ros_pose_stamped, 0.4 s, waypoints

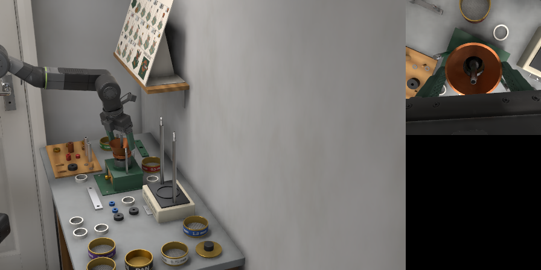R 337 -506 160, 20 -10 -97, -44 -90 0, 92. Base. Camera -1303 -1129 989, 89 18 -42, 21 -98 2
pose: {position: {x: 0.3369, y: -0.5062, z: 0.1600}, orientation: {x: 0.967, y: -0.226, z: 0.110, w: 0.028}}
gripper: {position: 0.0917}
base: {forward: 0.0000, left: 0.0000, turn_left: 0.000}

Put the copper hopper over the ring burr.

pose: {position: {x: 0.3365, y: -0.5059, z: 0.1456}, orientation: {x: 0.967, y: -0.227, z: 0.110, w: 0.028}}
gripper: {position: 0.0817}
base: {forward: 0.0002, left: 0.0001, turn_left: 0.000}
